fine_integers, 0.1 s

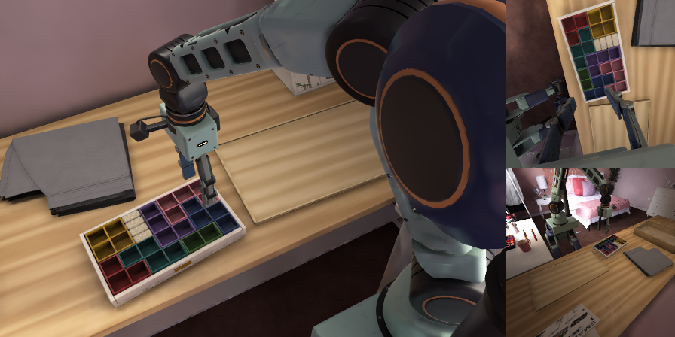R 431 218 191, 1 0 -100, 99 10 1, 70. Camera -118 366 876, 59 -29 -76, -45 -89 -2
43121,21758,19141,21025,23285,127,6971

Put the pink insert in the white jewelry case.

done
